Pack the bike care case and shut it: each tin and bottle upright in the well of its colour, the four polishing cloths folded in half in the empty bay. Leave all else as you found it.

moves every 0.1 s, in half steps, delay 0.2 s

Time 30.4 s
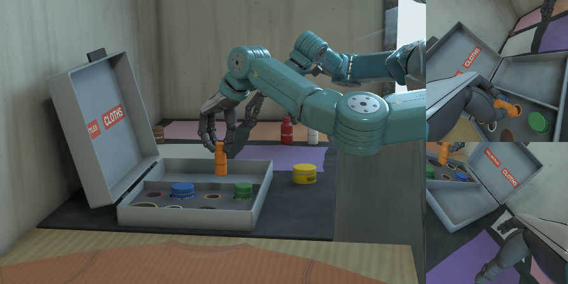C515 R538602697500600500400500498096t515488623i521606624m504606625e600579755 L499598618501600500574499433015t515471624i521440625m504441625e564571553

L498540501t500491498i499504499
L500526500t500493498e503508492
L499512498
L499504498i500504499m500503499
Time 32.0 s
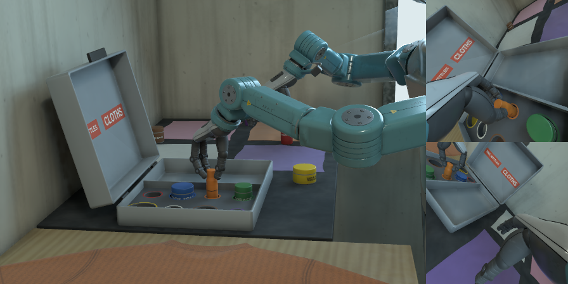C515 R538602697500600500400500498096t515488623i521606624m504606625e600579755 L496613620500600500574500433016t515471624i521440625m504441625e565577554

L500508500
hold
hold
Lt500497499i500502499m500502499
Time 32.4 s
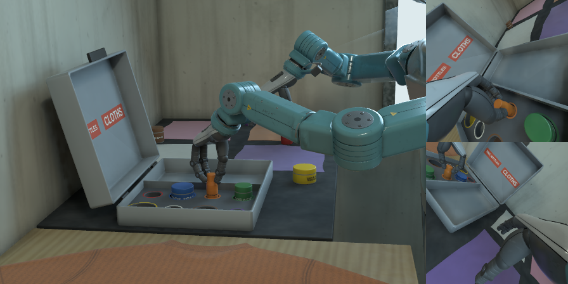C515 R538602697500600500400500498096t515488623i521606624m504606625e600579755 L497615620500600500574500433016t515471624i521440625m504441625e565578553

Lt500501500i500501500m500501500
Li500499500m500499500
Lt500501500i500498500m500498500
Lt500502500i500497500m500497500
Lt500503500i500497500m500496500
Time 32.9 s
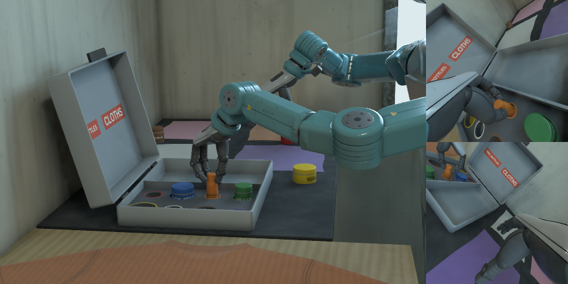C515 R538602697500600500400500498096t515488623i521606624m504606625e600579755 L496615620500600500575500433018t515473624i521439625m504440626e565578553

Lt500508500i500491500m500488500
Lt500506500i500491500
Lt500503500
hold
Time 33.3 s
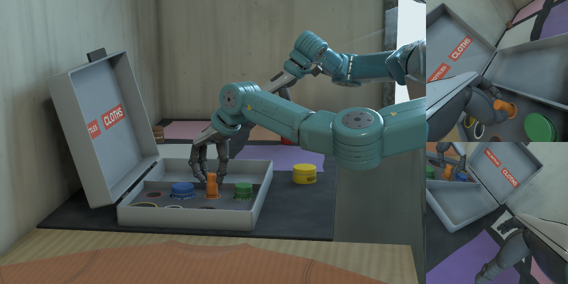C515 R538602697500600500400500498096t515488623i521606624m504606625e600579755 L496615620500600500575500433033t515479624i521431625m504430625e565578553

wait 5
R502502499499500498500
R507506497496498495500
R513512495494498491500
R519516493491498488500
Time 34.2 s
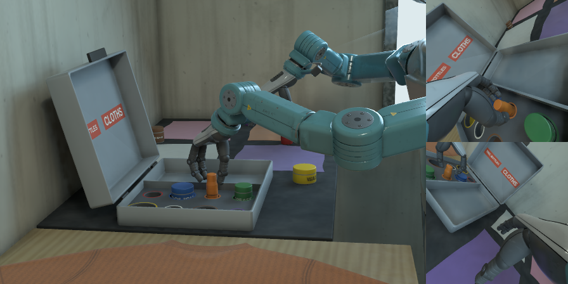C515 R539603696501600499400501497096t515488623i521606624m504606625e601579756 L496615620500600500575500433037t515479624i521428625m504428626e565578553

R524520490490498485500
R530522490486498482500
R536524488485498478500
R543524483481500475500e520490512
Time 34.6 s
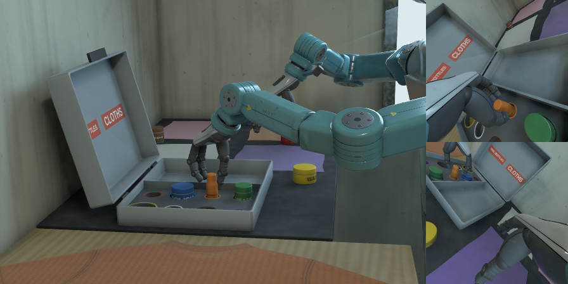C515 R544606694510599493401510495096t515488623i521606624m504606625e603579757 L496615620500600500574500433037t515479624i521428625m504428626e565578553

R548522481478500472500e522486511
R555520480475502469500e526488511
R558516479471504466500e528490510
R561512475470508462500e529488512
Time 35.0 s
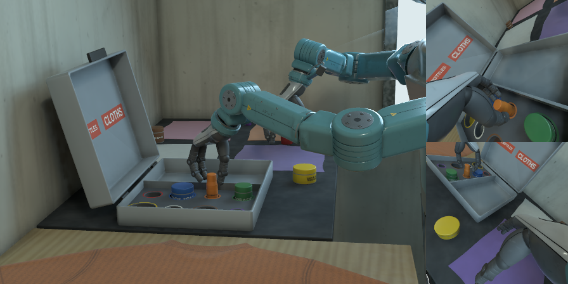C515 R554611690529593479404528492096t515488623i521606624m504606625e608577759 L496615620500600500574500433037t515479624i521428625m504428626e565578553

R562504473467510460500e530484512
R562494473463512457500
R560484472462518455500
R555476471462522453500
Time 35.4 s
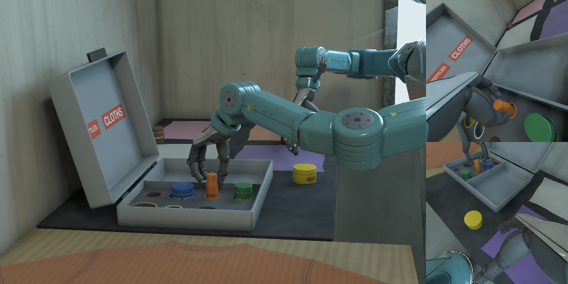C515 R568612684551574456415552488096t515488623i521606624m504606625e615574762 L496615619500600500575500433037t515479624i521428625m504428626e565578553

R547466473461526451500
R535458475460532447500
R522450478459538445500
R504446483461542445500
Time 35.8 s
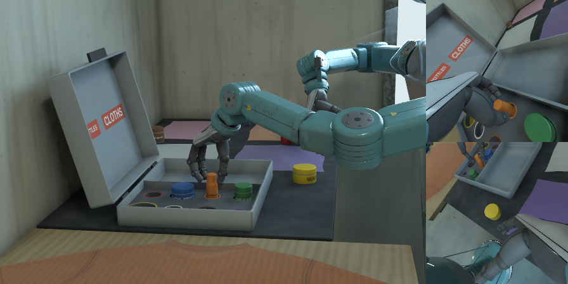C515 R580605677561537430436575483096t515488623i521606624m504606625e623568764 L496615620500600500574500433037t515479624i521428625m504428626e565578553

R487442488461546445500
R467440494459552445500
R449438501459556445500
R429438511460560447500e519466499
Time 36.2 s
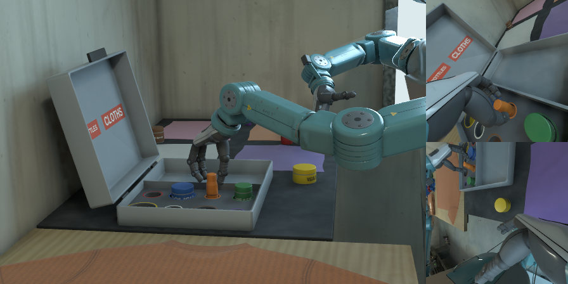C515 R579591673539491408463590475096t515488623i521606624m504606625e629561765 L496615620500600500574500433037t515479624i521428625m504428626e565578553

R409438521458562450500e513472499
R396438531457564451500e506484500
R386438539453566452500e500496500
R386440550451564453500e496502501
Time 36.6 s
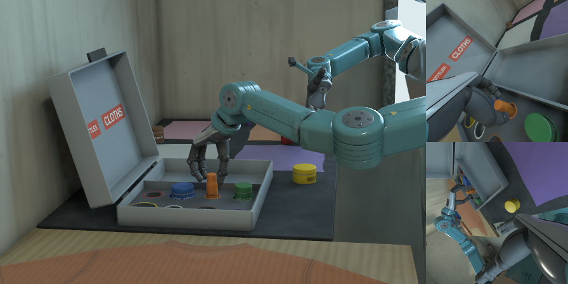C515 R560576676487457411484590459096t515488623i521606624m504606625e632556765 L497615620500600500574500433037t515479624i521428625m504428626e565578554

R389444557448562452500e490514502
R395452561445558449500e486518501
R411466562444554445500
R427482559444548441500
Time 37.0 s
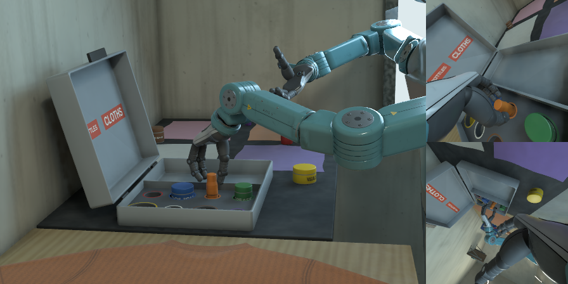C515 R534563688434446448490575435096t515488623i521606624m504606625e629558765 L497615620500600500574500433037t515479624i521428625m504428626e565578554

R446494554442540437500
R464510549442536431500
R486528545443534422500
R514542546442536413500
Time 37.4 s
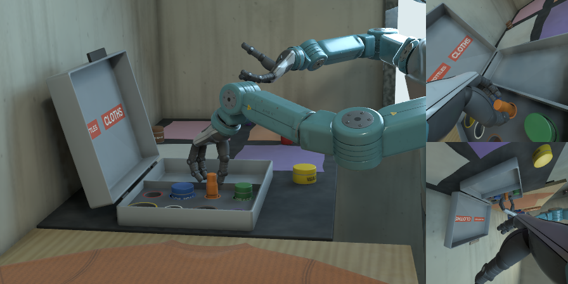C515 R518562703404472494492546412096t515488623i521606624m504606625e626562765 L497615620500600500574500433037t515479624i521428625m504428626e565578554

R538546556444542415500e522470500
R551540568453548426500e537466500
R557534578463552439500e547468498
R561528581465554451500e552474496
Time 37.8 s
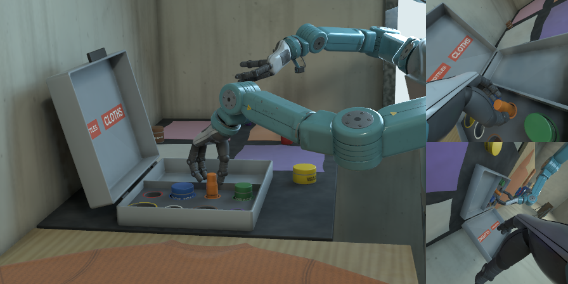C515 R523573715409536521483514402096t515488623i521606624m504606625e631557765 L497615620500600500574500433037t515479624i521428625m504428626e565578553

R564524578466554458500e554482496
R568520574465554462500e553490494
R570520567465554467500e555494493
R568520557465554471500e555498491
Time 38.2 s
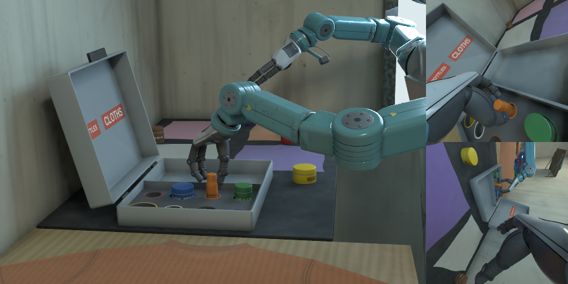C515 R537580732441572537448501414096t515488623i521606624m504606625e643553764 L496615620500600500574500433037t515479624i521428625m504428626e565578553

R567520549464552474500e550504491
R565520539465548477500e546514490
R560518532468544480500e541514490
R555518523469538482500e537514490
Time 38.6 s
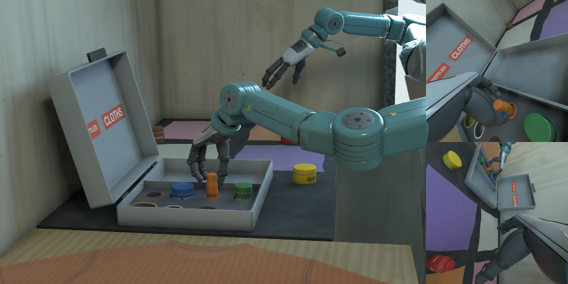C515 R553585744472591532419495441096t515488623i521606624m504606625e654554762 L496615619500600500575500433037t515479624i521428625m504428626e565578553

R548516517470534484500e535514490
R542514513475532486500e527514491
R536514509478528487500e523516493
R531512507481522490500e519514493
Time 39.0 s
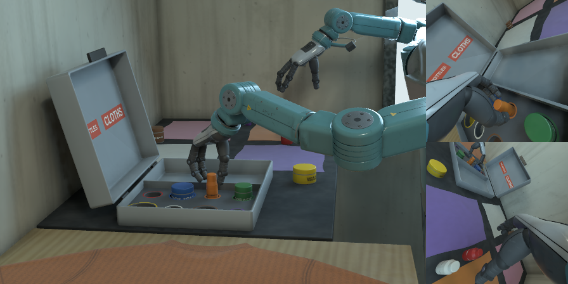C515 R565589748491598515406496467096t515488623i521606624m504606625e662557760 L496615620500600500574500433037t515479624i521428625m504428626e565578553

R524508506484516493500e515512494
R518506501487512494500e511510496
R511506500492508497500e506506498
R504504500497504497500
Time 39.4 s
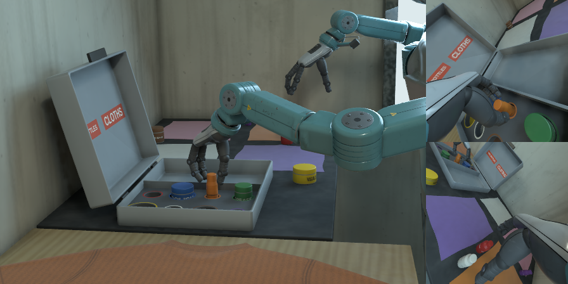C515 R572592749498600503402499482096t515488623i521606624m504606625e666560758 L497615620500600500574500433037t515479624i521428625m504428626e565578553

R503500501
R500500500500500500500
R500500500
hold
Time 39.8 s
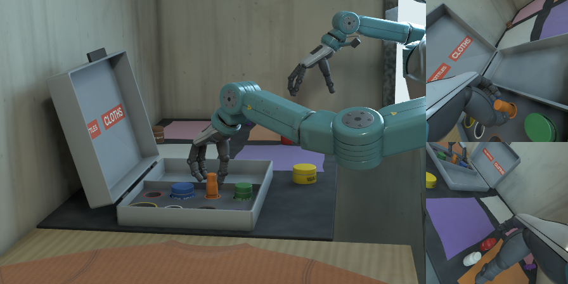C515 R573592749500600500401500485096t515488623i521606624m504606625e666560758 L497615620500600500575500433037t515479624i521428625m504428626e565578554

Rt500504501i500496501m500496500 L500494500
R500502500t500510501i500490501m500490500 L500482500
R500504500t500511501i500488501m500488500 L501466502
R500508500t500513500i500488500m500488500 L503450503
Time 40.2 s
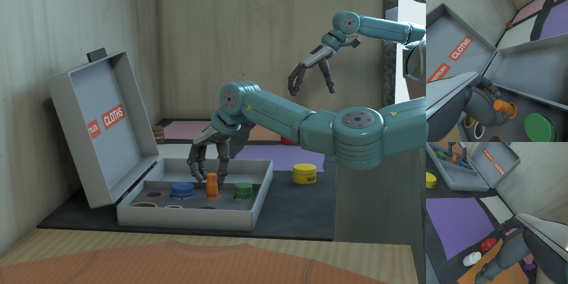C515 R573592749500600500401500485096t515490624i521603625m504604625e666560758 L496614619500600500575500433037t515479624i521428625m504428626e565578554

R500512500t500512500i500489500m500488500 L515444511500502500500t501504500i500495500m500496500
R500514500t500512500i500489500m500488500 L542456529500508500500t501510500i500490500m500490500
R501514502t500506500i500489500m500488500 L563476544500514500500t500515500i500485500m500485500
R501514502t500505500i500496500m500495500 L573492548500518500500t500518500i500483500m500483500
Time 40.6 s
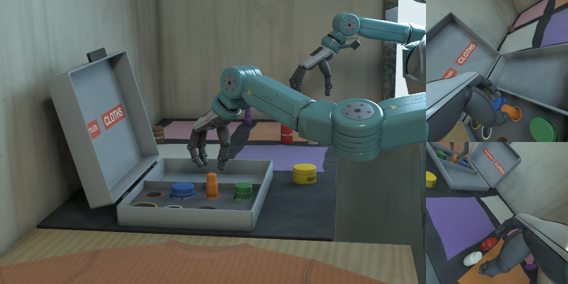C515 R573594749500600500401500485067t515506624i521587626m504589625e667560758 L499604621500600500574500432040t515481624i521425625m504425626e564573554

R500512500t500504500i500496500m500495500 L577502551500518500500t500514500i500486500m500486500e499504498
R500512500t500504500m500498500 L575506554500518500500
R500512500t500501500i500499500m500499500 L575506554499518498500
R500514500t500509499i500493499m500496499 L577506553499518498500
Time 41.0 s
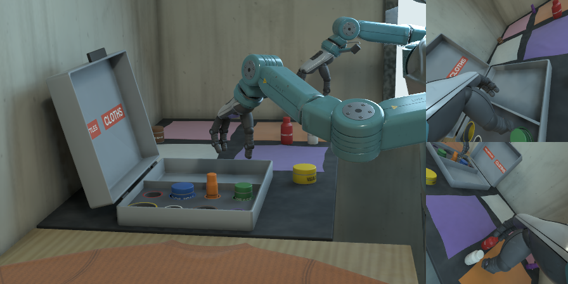C515 R573597749500600500401500485052t515512624i521580626m504580625e667561758 L515602632499600500564500424078t515499624i521406625m504407626e564574553

R500514500t500501500i500499500m500499500 L577506553501518497500
R501514502t500501500i500501500 L575506554502518499500
R499514503 L575506554500518500500
R498514501t500499500m500501500 L577504553500518500500
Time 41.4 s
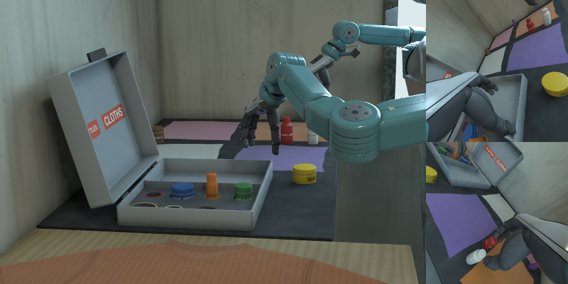C515 R573600749500600500401500485044t515517624i521576625m504577625e668561757 L531604644500600500554500416082t515502624i521405625m504405626e564577558

R500514500 L575508552500518500500
R502518499 L571518549499518498500e498506533
R501524502 L562534542499516498500
R501536502 L538556526
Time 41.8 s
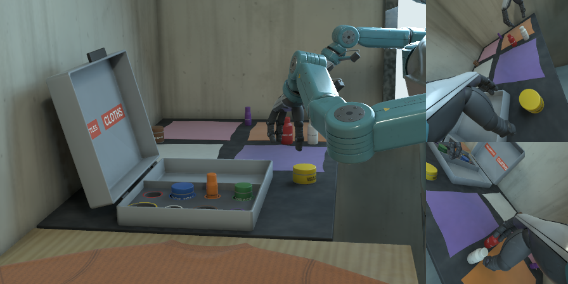C515 R573603749500600500401500485048t515516624i521578625m504578625e668561757 L547605655499600500542500409082t515502624i521405625m504405626e563578565

R500542500 L515570511502502499500
R500538500 L503566503
R500528500 L500550500
R500518500 L500532500
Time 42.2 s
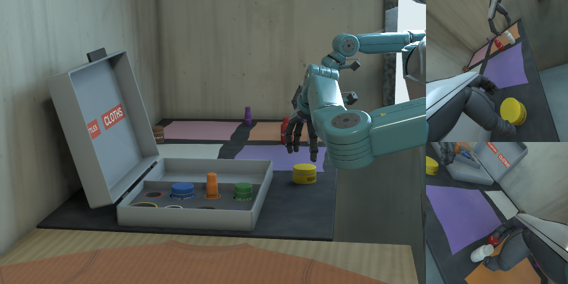C515 R573611750500600500401500485048t515516624i521578625m504578625e668560757 L554618660500600500537500407082t515502624i521405625m504405626e565586566

R500510500 L500520500
hold
hold
hold
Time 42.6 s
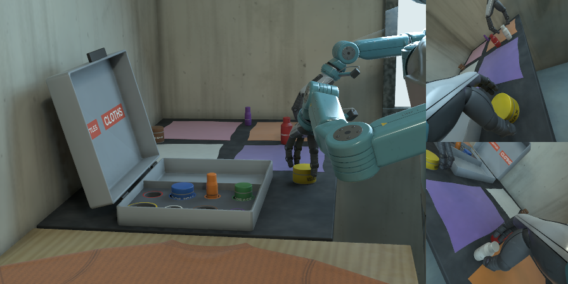C515 R573614750500600500401500485048t515516624i521578625m504578625e668560757 L554624660500600500537500407082t515502624i521405625m504405626e566588566

Rt500504500i500495500m500496500 Lt500495500i500505500m500504500
Rt500505500m500495500
Ri500495500m500495500 Lt500495500i500505500m500504500
Rt500504500i500495500m500495500 Lt500495500i500505500m500505500
Rt500504500i500495500m500495500 Lt500495500i500505500m500505500
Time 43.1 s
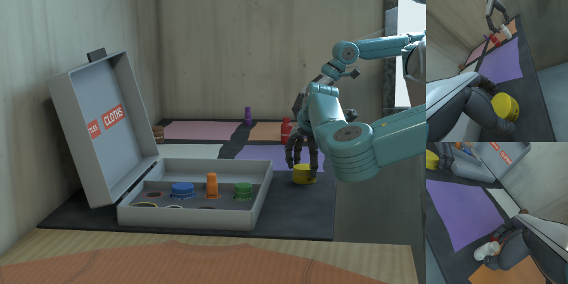C515 R573614750500600500401500485041t515519624i521574625m504574625e668560757 L554624660500600500537500407074t515498624i521409625m504408626e566588566

Ri500495500m500495500 Lt500495500i500505500m500505500
Rt500504500i500495500m500495500 Lt500495500i500505500m500505500
Rt500504500i500495500m500495500 Lt500495500i500505500m500505500
Rt500504500i500495500m500495500 Lt500501500i500505500m500505500
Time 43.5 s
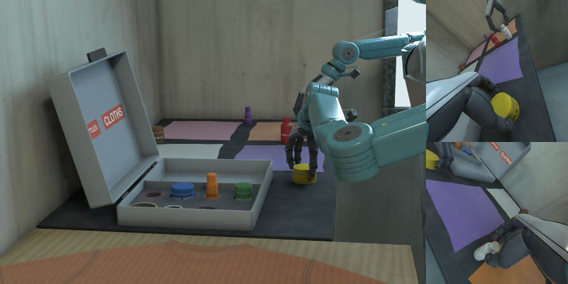C515 R573614750500600500401500485031t515523624i521568625m504569625e668560757 L554624660500600500537500407063t515492624i521415625m504414626e566588566

Rt500504500i500495500m500495500 Lt500502500i500505500m500505500
Rt500504500i500495500m500495500 Li500505500m500506500
Rt500504500i500494500m500495500 Lt500501500i500505500m500506500
Rt500505500i500496500m500495500 Li500499500m500506500
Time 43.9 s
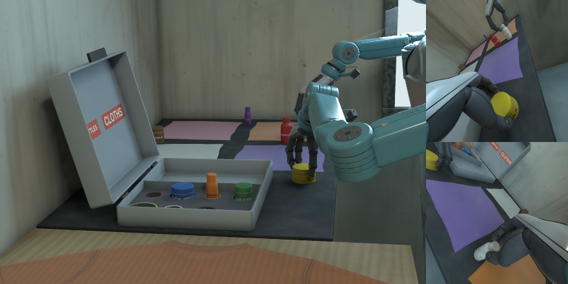C515 R573614750500600500401500485020t516527624i521562626m504563625e668560757 L554624660500600500537500407057t515492624i521420625m504420626e566588566

Rt499500500i500500499m500495500 Lm500506500
Rt500503499i500496499m500499499 Lt500496500i500502500m500501499
Rt500508498i500493498m500499499 Lt500491500i500506500m500501499
Rt501511497 Lt500486500i500509499m500502499
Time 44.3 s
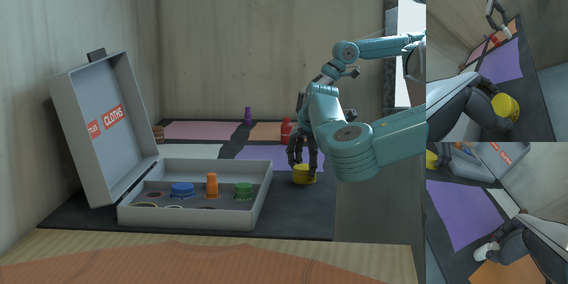C515 R573614750500600500401500485017t515527625i521560626m504558626e668560757 L554624660500600500537500407055t515493624i521421625m504425626e566588566

Rm500498499 Lt500487499m500504499
Ri499493498m500497499 Lt501487499i500509499m500506499
Rt501510498 Lt501487499
hold
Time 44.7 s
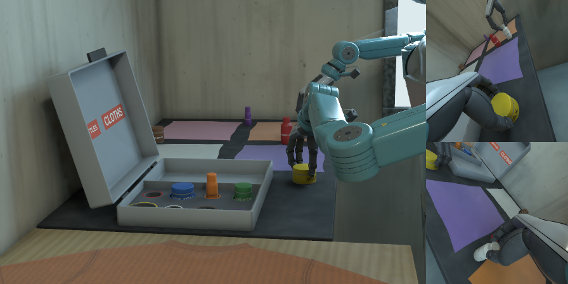C515 R573614750500600500401500485015t515529624i522559626m504559625e668560757 L554624660500600500537500407052t515490624i521424625m504424626e566588566

hold
Rt501511497
R500496500m500497498 L500496500
R500484500i499492497e500506500 L500486500
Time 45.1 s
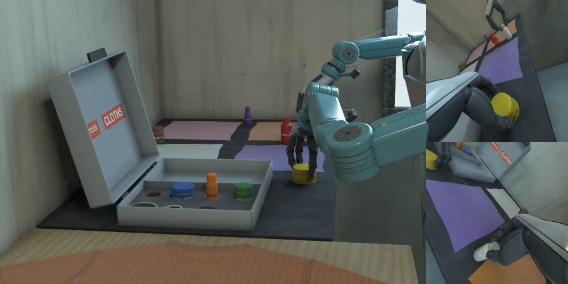C515 R573614750500600500401500485015t515529625i521559626m504559625e668560757 L554624660500600500537500407051t515491624i522424626m504425626e566588566

R500466500m500496498e500506500 L500470500
R500450500t502512497e498500501 L500454500
R500436500e496498501 L500440500
R499422498500502500500t502513497i500491497e491498504 L499428498500502500500
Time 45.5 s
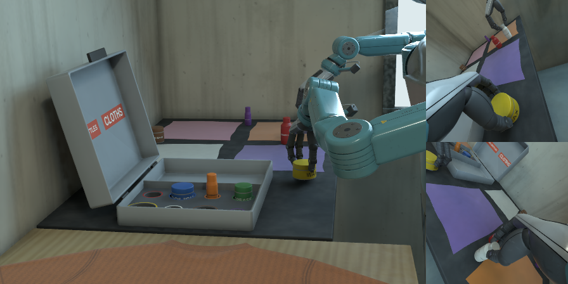C515 R573608750500600500401500485015t515529624i521559626m504558625e668561757 L554618660500600500537500407051t515491624i522424626m504425626e565585566

R497418493 L495424493
R493424481500498500500 L484428481
R488440470499494498500 L469440465
R486460465499494498500 L455460447
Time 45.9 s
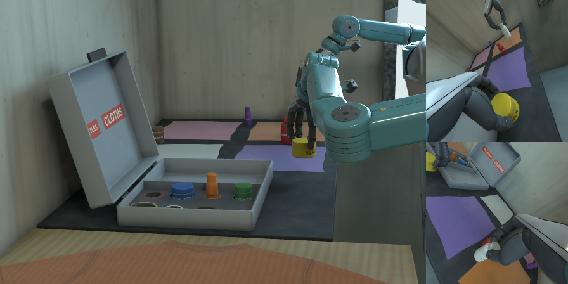C515 R572591748500600500401500485014t515529625i521559626m504558625e665560758 L553603658500600500536500407051t515491624i522424626m504425626e563577566

R484476461500492500500 L446476435
R483484457500492500500 L443484432
R481488454500492500500 L443486432
R481490454500492500500 L443488432e507490454
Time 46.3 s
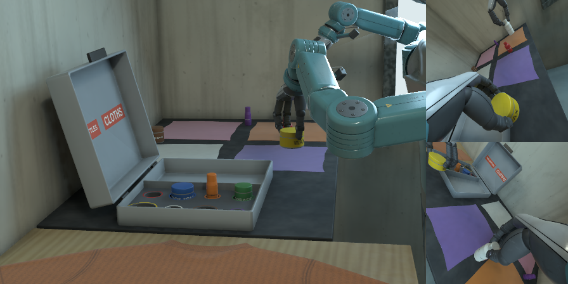C515 R569584740500600500402500480014t515529625i522559626m504558625e659559761 L542596646500600500536500407051t515491624i522424626m504425626e563574557

R481490454500490500500 L443488432
R482490455500490500500 L443486432
R482492455500492500500 L445488432
R481490454500492500500 L445488432
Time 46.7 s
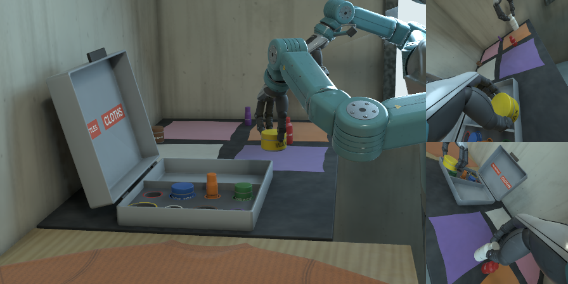C515 R565582730500600500404501473014t515529625i522559626m504558625e650559763 L530593631500600500536500407051t515491624i522424626m504425626e565573548

R481490454498492501500 L443486432
R481490454498492501500 L443486432
R481490454500492500500 L444486434
R482490455500492500500 L446488435
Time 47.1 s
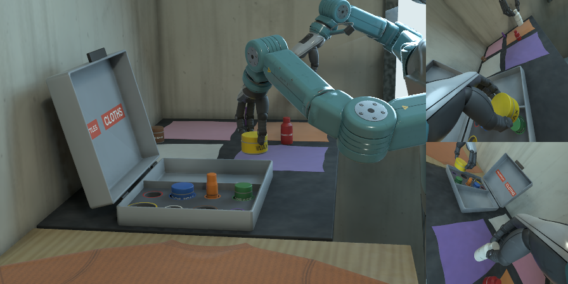C515 R561580720500600500405500468014t515529625i522559626m504558625e640560765 L518591616500600500536500407051t515491624i522424626m504425626e567571543

R484490459500492500500 L450488440
R486492465500494500500 L458490448
R489494472500494500500 L467492461
R493496481 L477494475
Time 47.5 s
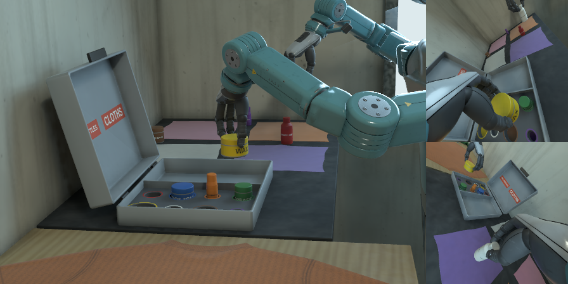C515 R558578711500600500407500463014t515529625i522559626m504558625e628561765 L507588603500600500536500407051t515491624i522424626m504425626e567568542

R496498491 L487496484
R499498496
hold
hold
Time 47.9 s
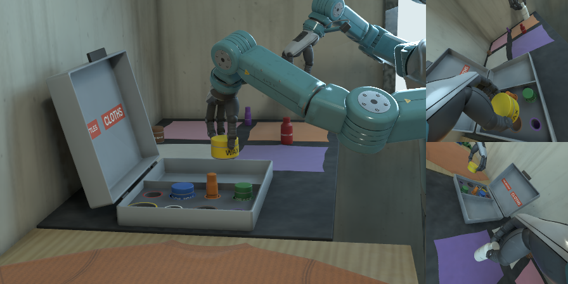C515 R557578708500600500408501461014t515529625i522559626m504558625e624561764 L504588599500600500536500407051t515491624i522424626m504425626e566567543

hold
B507498500
B520495500
Lt502487499i498509498m501505499 B535491500
B545488500
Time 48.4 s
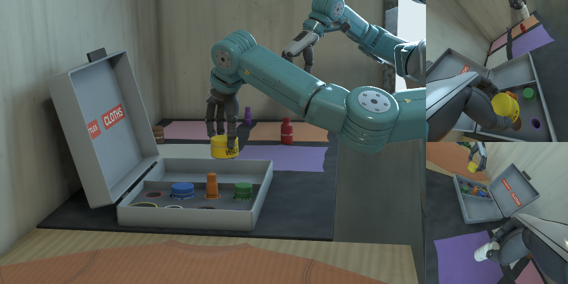C515 R555577708500600500408500461014t515529625i522559626m504558625e620561765 L503587599499600500536500407051t515491624i522424626m504425626e563567544

B549486500
B547487500
B538490500
B523494500
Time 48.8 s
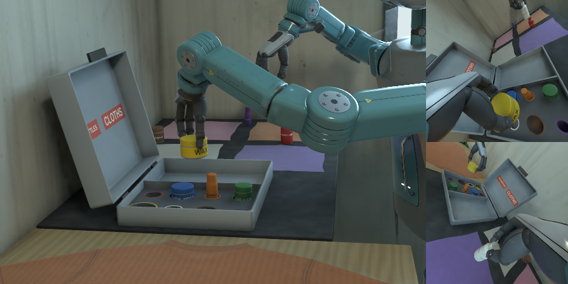C515 R535578713500600500408501461014t515529625i522559626m504558625e600561770 L482588604500600500536500407051t516491624i520425625m504425626e542567549

L504496499
hold
hold
hold
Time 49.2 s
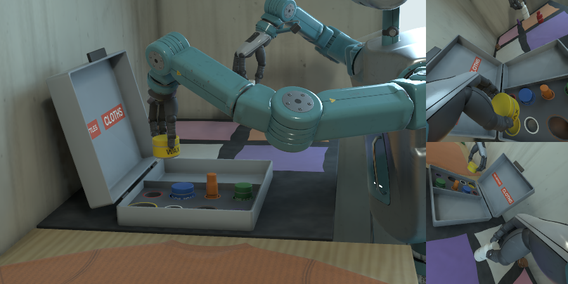C515 R526578716501600500408501461014t515529625i522559626m504558625e594561772 L473588607500600500536500407051t516491624i520425625m504425626e536567551

Lt499486499i500508499
hold
hold
hold
